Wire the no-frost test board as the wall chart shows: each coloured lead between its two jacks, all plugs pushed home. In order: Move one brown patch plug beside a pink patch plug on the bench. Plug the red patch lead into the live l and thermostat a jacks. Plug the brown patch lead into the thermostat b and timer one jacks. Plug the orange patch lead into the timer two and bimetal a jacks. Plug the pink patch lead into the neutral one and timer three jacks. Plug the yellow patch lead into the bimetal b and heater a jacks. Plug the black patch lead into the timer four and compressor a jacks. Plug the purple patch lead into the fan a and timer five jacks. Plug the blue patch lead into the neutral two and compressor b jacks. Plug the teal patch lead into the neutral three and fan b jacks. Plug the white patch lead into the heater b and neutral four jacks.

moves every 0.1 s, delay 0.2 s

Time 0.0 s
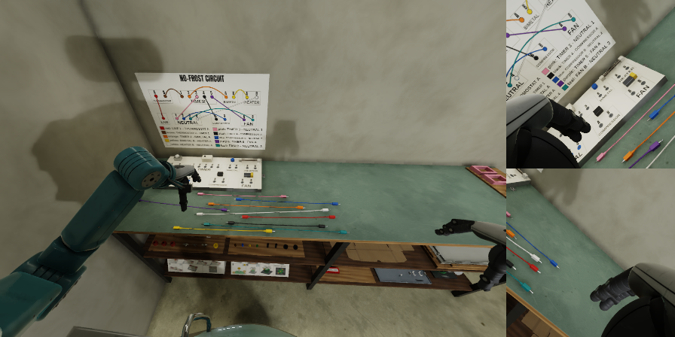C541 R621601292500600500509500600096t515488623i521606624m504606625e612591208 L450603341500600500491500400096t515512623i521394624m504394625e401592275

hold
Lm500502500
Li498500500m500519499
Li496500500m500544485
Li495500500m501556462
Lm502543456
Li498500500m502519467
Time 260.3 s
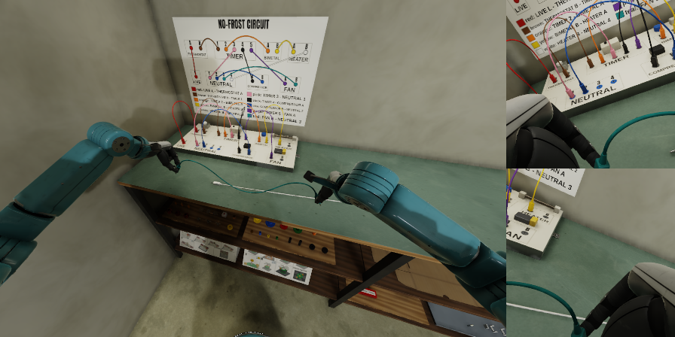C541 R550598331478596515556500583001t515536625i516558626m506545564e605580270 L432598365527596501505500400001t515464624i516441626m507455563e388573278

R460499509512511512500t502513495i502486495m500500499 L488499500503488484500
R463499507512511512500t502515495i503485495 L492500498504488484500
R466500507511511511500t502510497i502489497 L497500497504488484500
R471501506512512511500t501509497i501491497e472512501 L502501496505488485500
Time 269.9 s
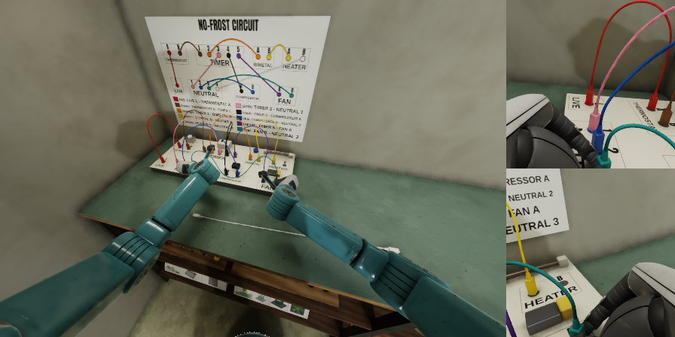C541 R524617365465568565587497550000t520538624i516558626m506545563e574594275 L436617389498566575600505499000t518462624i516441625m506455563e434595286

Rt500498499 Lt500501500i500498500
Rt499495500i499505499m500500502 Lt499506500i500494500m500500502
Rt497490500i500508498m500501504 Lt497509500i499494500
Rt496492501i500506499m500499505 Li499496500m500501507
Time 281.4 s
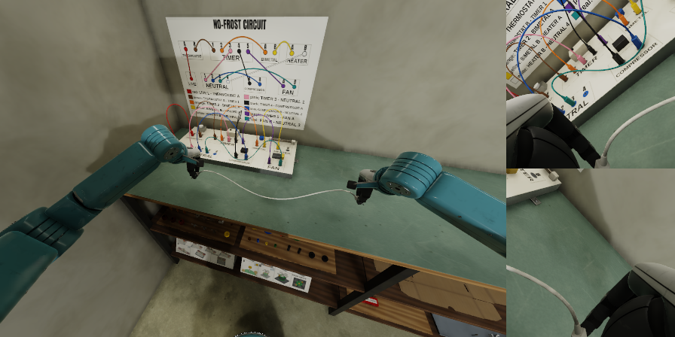C541 R581602335504600499535500594001t515536625i516559626m507545564e621567260 L447602362496600500495500400001t515464624i516442626m507455563e400575289

R460493499507509516500e488511509 L486493498500492482500
R460494500508509516500 L488494498501491482500
R461495500509510516500 L491496498501491483500
R463497499509511515500 L494497497502491483500
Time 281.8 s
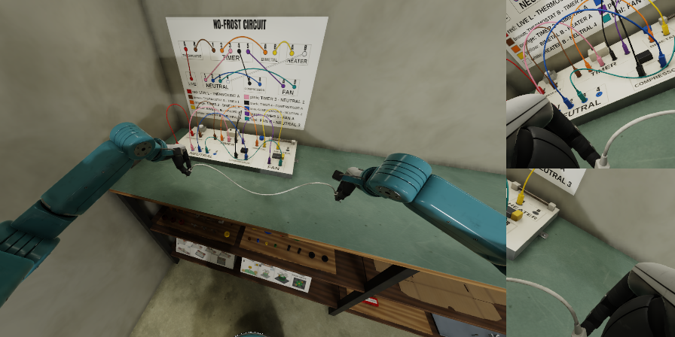C541 R564598335481598510546500589001t515536625i516559626m507545564e617572263 L442598362522597501507500400001t515464624i516441626m507455564e393576282

R465498499509511514500 L496498496503490483500
R465499499510511513500 L499499496503489484500e491507481
R467500500510511513500 L503500496504489484500
R470500500511512513500 L506501496504489485500
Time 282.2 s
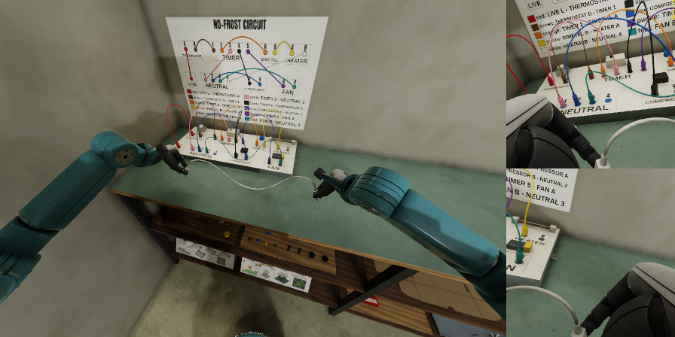C541 R548596335464589527559500581001t515536625i516559626m507545564e609580265 L441597361545589509521500402001t515464624i516441626m507455564e389578274

R472501500511512512500e476520501 L510501495505489485500
R474502500511513511500e474519501 L512501495506489485500
R480502500509510508500 L511501496505491488500
R490501499505505504500 L506501498
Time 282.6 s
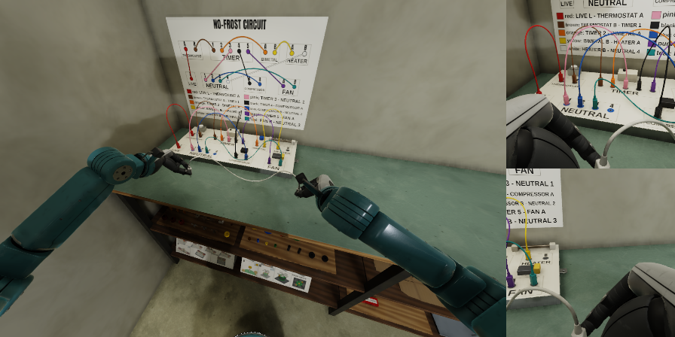C541 R536596336456578544571500571001t515536625i516559626m507545564e599589266 L444596360559578521534500406001t515464624i516441626m507455564e388583267

hold
R500500500
hold
hold
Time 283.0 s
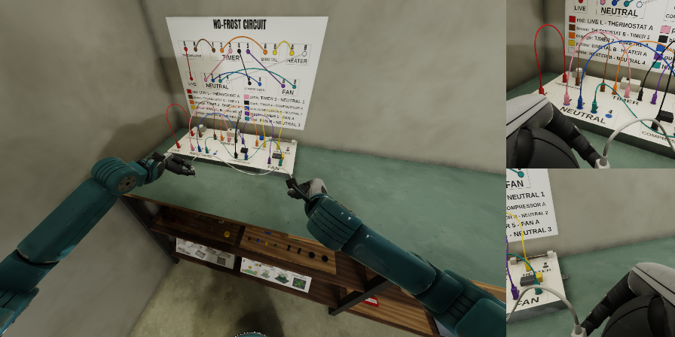C541 R531596336455571555577500564001t515536625i516559626m507545564e593593266 L447596359564571530542500409001t515464624i516441626m507455564e390588264

hold
R501500501 L501500500
R501501502 L501500501
hold
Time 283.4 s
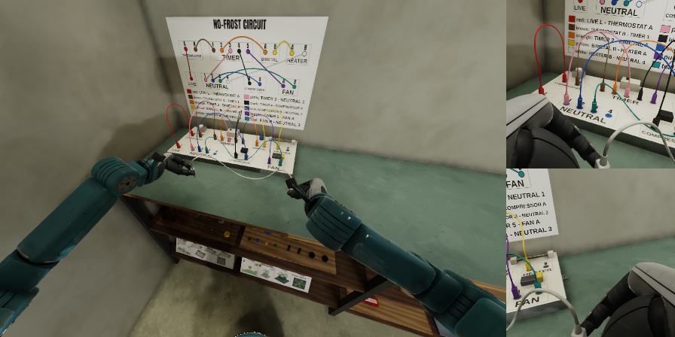C541 R531596336455571555577500564001t515536625i516559626m507545564e593593266 L447596359564571529541500409001t515464624i516441626m507455564e390588264

hold
hold
B501500500
B509501500
B524504500
